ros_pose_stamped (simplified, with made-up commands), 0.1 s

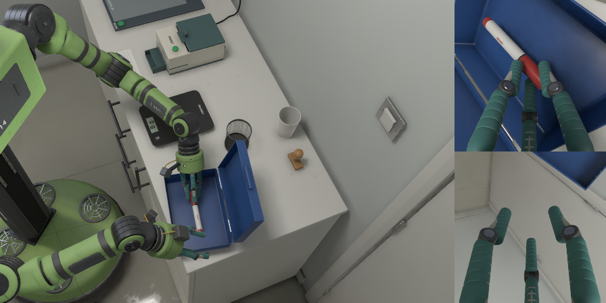R 658 -77 237, 60 36 -72, -16 93 33, 52. L 562 125 43, 36 -55 -76, -93 -15 -33, 24. Camera 783 -448 1480, -11 46 -88, 92 37 8
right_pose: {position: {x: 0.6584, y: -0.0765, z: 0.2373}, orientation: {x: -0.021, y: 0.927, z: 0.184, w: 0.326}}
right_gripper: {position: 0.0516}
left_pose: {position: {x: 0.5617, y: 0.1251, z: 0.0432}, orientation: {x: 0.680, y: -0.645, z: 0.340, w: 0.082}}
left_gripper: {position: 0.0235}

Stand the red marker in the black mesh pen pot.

right_pose: {position: {x: 0.6581, y: -0.0767, z: 0.2376}, orientation: {x: -0.021, y: 0.927, z: 0.184, w: 0.326}}
left_pose: {position: {x: 0.5553, y: 0.1310, z: 0.0912}, orientation: {x: 0.671, y: -0.656, z: 0.339, w: 0.070}}
left_gripper: {position: 0.0139}
